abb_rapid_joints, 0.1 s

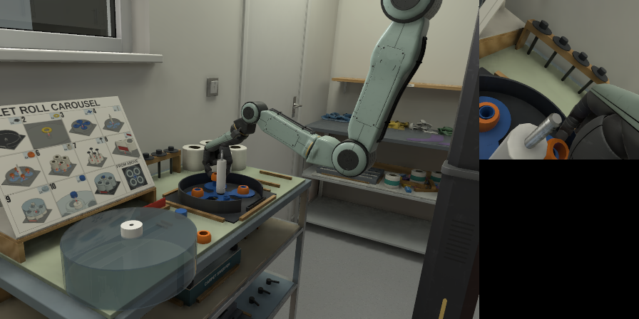R joints 1 6 104 3 -73 -5, 617 20 939, 0 0 -100, 100 6 0, 19, tips 20 30 148, 20 83 149, 8 53 76, -14 51 68. Torso joints 773. Base. Camera -119 988 1342, 53 -80 -27, -82 -56 5
MoveAbsJ [1.1,6.3,103.7,3.1,-72.9,-4.6], vmax, fine, tool0;
g_MoveTo 18.6;
Set_thumb [19.7,30.5,148.0];
Set_index [19.9,82.9,149.4];
Set_middle [8.3,53.3,76.2];
Set_ring [-13.7,50.9,67.7];
Set_torso [772.8];
Set_base [0.0,0.0,0.0];

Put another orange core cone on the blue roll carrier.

MoveAbsJ [0.9,6.3,103.5,3.0,-72.7,-4.4], vmax, fine, tool0;
g_MoveTo 3.2;
Set_thumb [20.6,46.2,144.4];
Set_index [21.9,66.8,145.4];
Set_middle [8.3,52.9,76.5];
Set_ring [-13.7,51.0,67.6];
Set_base [0.2,0.0,0.0];
